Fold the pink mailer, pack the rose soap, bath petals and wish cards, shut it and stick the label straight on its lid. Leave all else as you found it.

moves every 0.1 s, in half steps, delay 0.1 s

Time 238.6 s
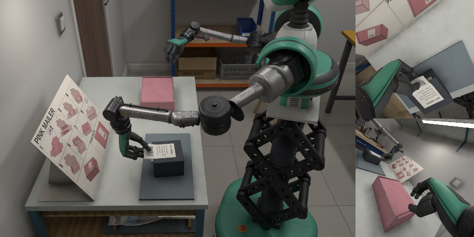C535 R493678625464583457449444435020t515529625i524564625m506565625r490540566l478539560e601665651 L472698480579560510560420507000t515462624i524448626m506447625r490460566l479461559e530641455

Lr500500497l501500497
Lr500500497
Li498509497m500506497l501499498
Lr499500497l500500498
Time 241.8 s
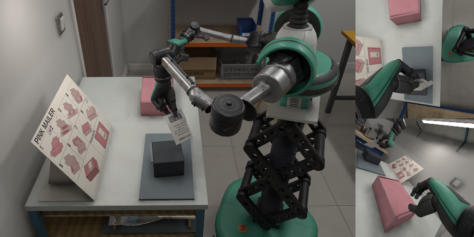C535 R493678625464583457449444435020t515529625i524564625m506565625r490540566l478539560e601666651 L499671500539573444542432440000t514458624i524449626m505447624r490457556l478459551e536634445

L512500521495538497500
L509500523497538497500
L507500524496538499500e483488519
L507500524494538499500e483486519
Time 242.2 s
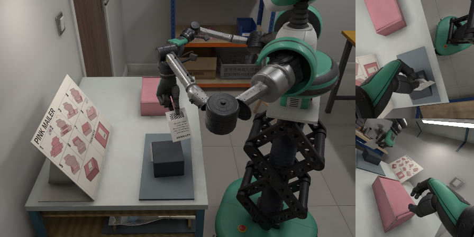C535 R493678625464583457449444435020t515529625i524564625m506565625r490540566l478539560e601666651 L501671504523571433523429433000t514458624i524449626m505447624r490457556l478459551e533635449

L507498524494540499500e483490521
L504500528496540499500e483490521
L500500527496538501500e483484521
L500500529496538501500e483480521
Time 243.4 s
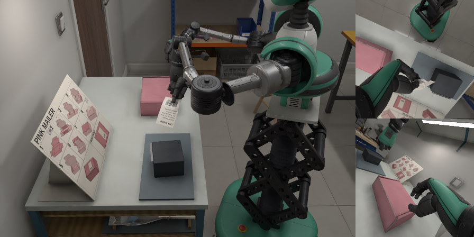C535 R493678625464583456449444435020t515529625i524564625m506565625r490540566l478539560e601666651 L498671523462562432470422446000t514458624i524449626m505447624r490457556l478459551e523628464

L491498547497538503500e486480534
L493500550497538503500e487490538
L492498554497538503500
L492500554497540503500
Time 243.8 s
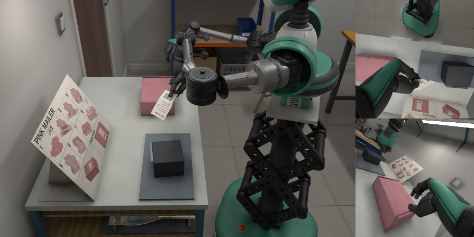C535 R493678625464583457449444435020t515529625i524564625m506565625r490540566l478539560e601665651 L495671534443559443458419458000t514458624i524449626m505447624r490457556l478459551e520625471

L493498556497540505500i497510496l500499500
L496498554499536506500
L498498536499524504500
hold
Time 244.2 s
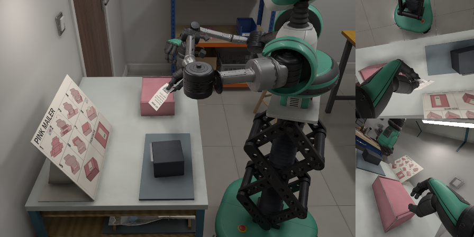C535 R493678625464583456449444435020t515529625i524564625m506565625r490540566l478539560e601665651 L493671546427556460451417473000t514458624i524449626m505447624r490457555l478458551e517624479

hold
hold
hold
L500500527500514502500
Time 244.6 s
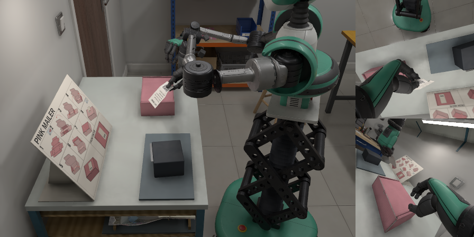C535 R493678625464583457449444435020t515529625i524564625m506565625r490540566l478539560e601665651 L493671548425555463451417475000t514458624i524449626m505447624r490457555l478458551e517624480

L498500555499530504500
L497498569497540503500
L499498569497540505500
L503498570499540506500
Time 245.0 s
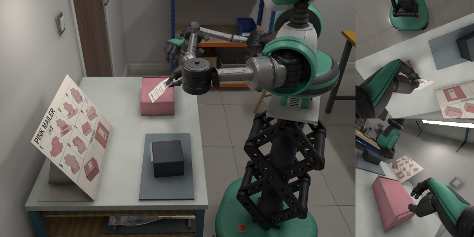C535 R493678625464583457449444435020t515529625i524564625m506565625r490540566l478539560e601665651 L492670557419554476449416484000t514458624i524449626m505447624r490457555l478458551e516624486

L504496571501538506500e497490540
L506496573501538504500
L507496576501540504500
L511498578501540506500
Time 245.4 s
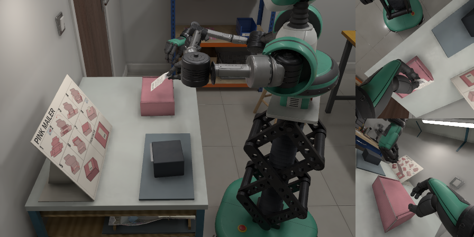C535 R493678625464583457449444435020t515529625i524564625m506565625r490540566l478539560e601666651 L493670573413550498450413499000t514458624i524449626m505447624r490457555l478458551e516623495

L513498579501540506500
L517498580503540505500
L514496575503536505500
L510498547501524504500
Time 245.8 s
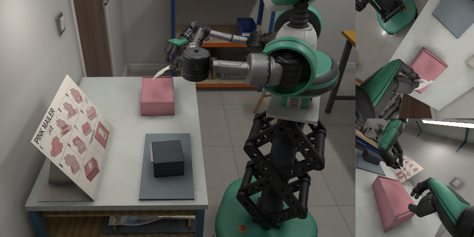C535 R493678625464583457449444435020t515529625i524564625m506565625r490540566l478539560e601665651 L496669590415547523455412512000t514458624i524449626m505447624r490457555l478458551e516623504

hold
hold
hold
hold
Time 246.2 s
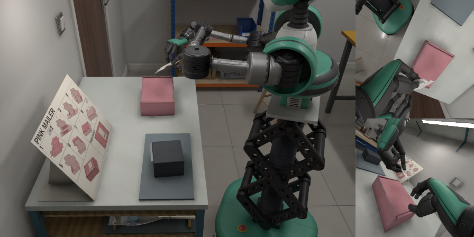C535 R493678625464583457449444435020t515529625i524564625m506565625r490540566l478539560e601666651 L497669597417545532458411517000t514458624i524449626m505447624r490457555l478458551e517623507

hold
B500497502
B502489511
B504478523
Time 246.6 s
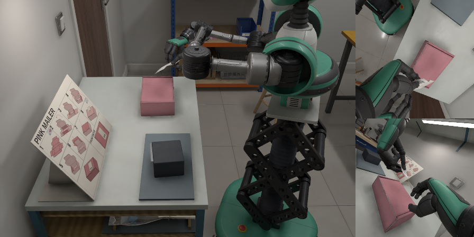C535 R493678625464583456449444435020t515529625i524564625m506564625r490540566l478539560e600666653 L497669597417545532458411516000t514458624i524449626m505447624r490457555l478458551e518623508

B506467536
B508457546
B510448554
B512443560
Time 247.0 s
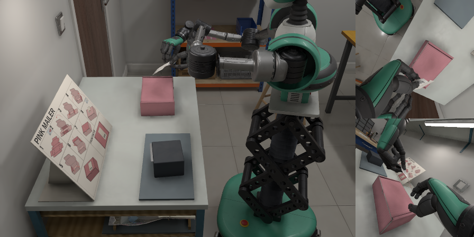C535 R488678625468583453455444430020t515529625i524564625m506565625r490540566l478539560e593666662 L495669597414545525457411512000t514458624i524449626m505447624r490457555l478458551e523623511

B513441563
L498500502 B513441564
B512443561
B510448555
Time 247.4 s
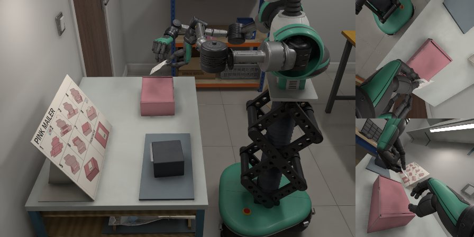C535 R477678626478583448470444423020t515529625i524564625m506565625r490540566l478539560e571666685 L489669601411545507455411504000t514458624i524449626m505447624r490457555l478458551e536623522

B508455547
B506464537
B505476525
B502488513
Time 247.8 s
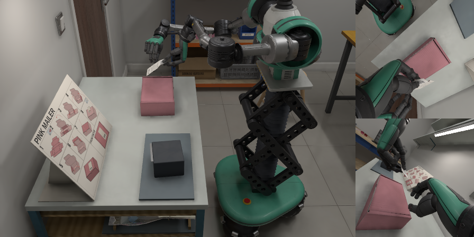C535 R471678626485582446479443420020t515529625i524564625m506565625r490540566l478539560e560665693 L486669602411545496455411499000t514458624i524449626m505447624r490457555l478458551e540623527

hold
hold
hold
hold
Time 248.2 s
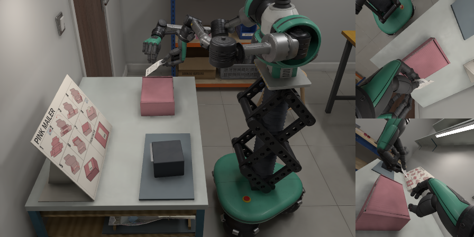C535 R470678625486583446481444420020t515529625i524564625m506565625r490540566l478539560e557666695 L486669601411545494455411497000t514458624i524449626m505447624r490457555l478458551e541623528

hold
hold
hold
hold
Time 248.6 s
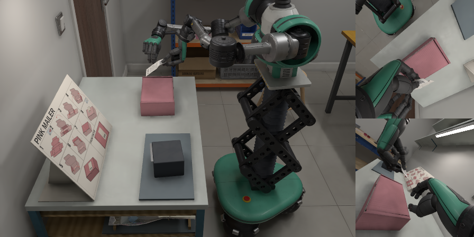C535 R470678626486583445481444420020t515529625i524564625m506565625r490540566l478539560e557666695 L485669602411545494455411497000t514458624i524449626m505447624r490457555l478458551e541623529

hold
hold
L502520502t503483494i497511496m500505498
L503540503
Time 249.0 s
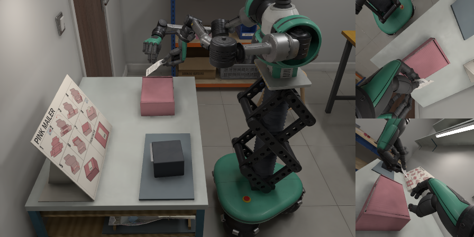C535 R470678625486583445481444420020t515529625i524564625m506565625r490540566l478539560e557666695 L486669601411545494455411497000t514458624i524449626m505447624r490457555l478458551e541623528

L505550503
L505546503500502500500
L504530501
L502510500
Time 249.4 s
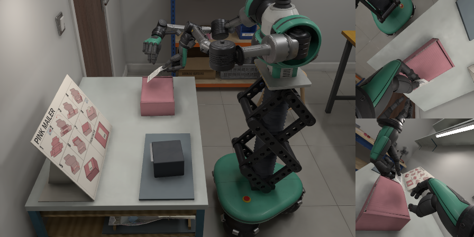C535 R470678625486583445481444420020t515529625i524564625m506565625r490540566l478539560e557666695 L486678602411545495455411497000t514459625i524450626m506447624r490457555l478458551e541627529

hold
hold
hold
R494504492500502500500 L497510497506498499500
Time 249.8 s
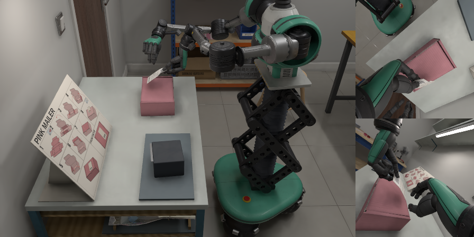C535 R470678625486583445481444420020t515529625i524564625m506565625r490540566l478539560e557666695 L487680602411545495455411498000t514459625i524450626m506447624r490457555l478458551e541628529

R489508487 L492518492510496500500
R486512482498504500500 L488524489512496501500
R486512482 L490522490512496501500
R486512482500504500500 L493520494510496500500
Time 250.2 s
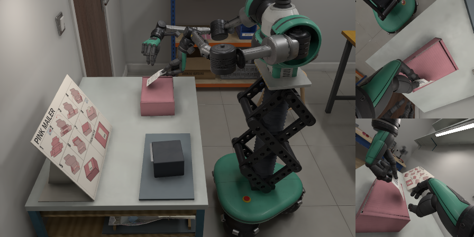C535 R468680623485582445480443420020t515529625i524564625m506565625r490540566l478539560e556666693 L485683601411545496455411492000t514459625i524450626m506447624r490457555l478458551e542630527

R485510484500504500500 L497516497
R485510484498504500500 L500516498503500497500
R487508485498504500500 L506518499501500494500
R492506490 L508520500500500490500
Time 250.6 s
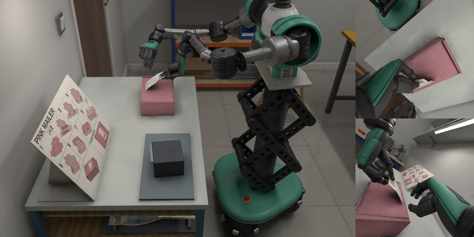C535 R465682620484582445477443421020t515529625i524564625m506565625r490540566l478539560e554667689 L484687600411546496455412487000t514459625i524450626m506447624r490457555l478458551e543633525

R497502495 L510522502501500486500
L508520502502500482500
L504518501501500478500
L502510500
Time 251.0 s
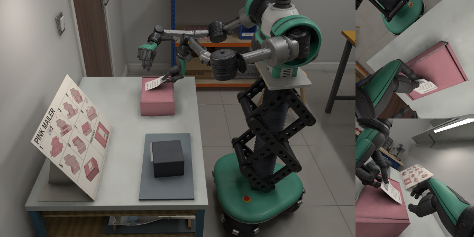C535 R463683618483582445477442422020t515529625i524564625m506565625r490540566l478539560e554667688 L486692600417556497445418486000t514459625i524450626m506447624r490457555l478458551e543635527

L500504500501500494500
hold
hold
hold
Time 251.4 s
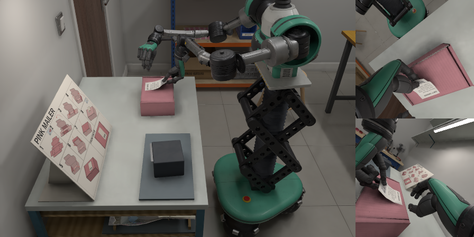C535 R463683618483582445477442422020t515529625i524564625m506565625r490540566l478539560e554667688 L486693600420560497441421485000t514459625i524450626m506447624r490457555l478458551e543635527

hold
R501508467
R500516436
R500520418
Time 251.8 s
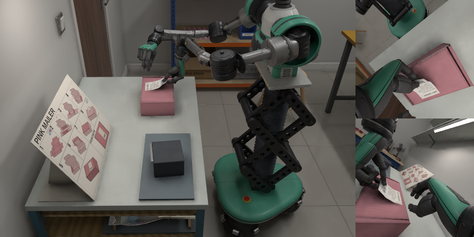C535 R463683617483582445476442422020t515529625i524564625m506564625r490540566l478539560e553667687 L486693601420560497441421485000t514459625i524450626m506447624r490457555l478458551e543635527

R499518422
R501522433
R501526451
R502526472
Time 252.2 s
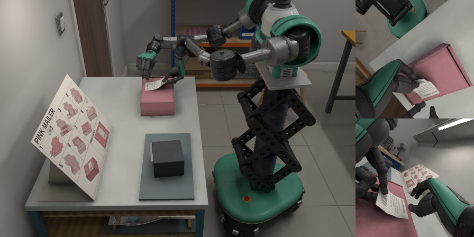C535 R463688601484582445476442422020t515529625i524564625m506565625r490540566l478539560e551669678 L486693600420560497441421485000t514459625i524450626m506447624r490457555l478458551e543635527

R503524488
R500524498
R500522500
R502514500
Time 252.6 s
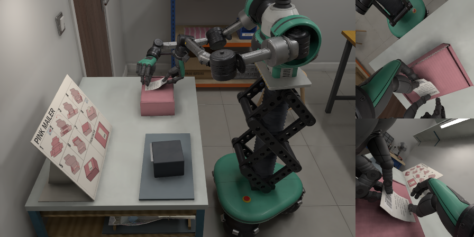C535 R463693597483582445477442422020t515529625i524564625m506565625r490540566l478539560e551671675 L486693600420560497441421485000t514459625i524450626m506447624r490457555l478458551e543635527

R502510500
Rt499495501
Rt499494501
Rt499492501
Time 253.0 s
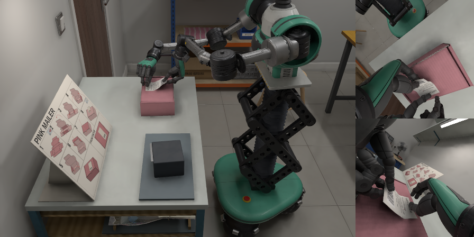C535 R463694597483582445476442422015t516534623i524564625m506565625r490540566l478539560e551671675 L486693600420560497441421485000t514459625i524450626m506447625r490457555l478458551e543635527

hold
Rt499491502 Lt502487495i498508497m500505498
Rt498490502 Lt501496498i499503499m500502499
Lt500501500i500499500m500499500
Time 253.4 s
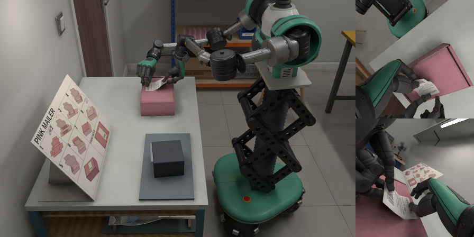C535 R463694597483582445476442422016t516533623i524564625m506565625r490540566l478539560e551671675 L486693600420560497441421485000t514459625i524450626m506447625r490457555l478458551e543635527

Rt498489502 Lt500501500i500499500m500498500
Rt498488503 Lt500501500i500498500m500497500
Lt500502500i500498500m500497500
Rt498487503 Lt500505500i500492500m500494500r500501501l500501501
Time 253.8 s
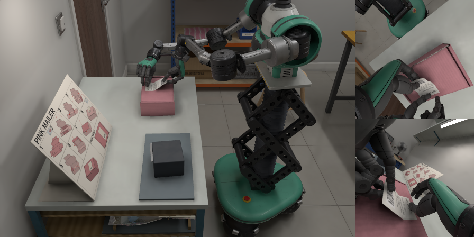C535 R463694597483581444477442422017t515532623i524564625m506565625r490540566l478539560e551671675 L486693600420560497441421485000t514461625i524447626m506445625r490457555l478458551e543635527

Lt501506500i501487500m500491500r500501502l501502504
Rt498487502 Li499491499m500491500r500502506l500501503
Rt499486502 Li499498499m501493500r500501504l501502505
L502498500i499503500r500501506l500500503
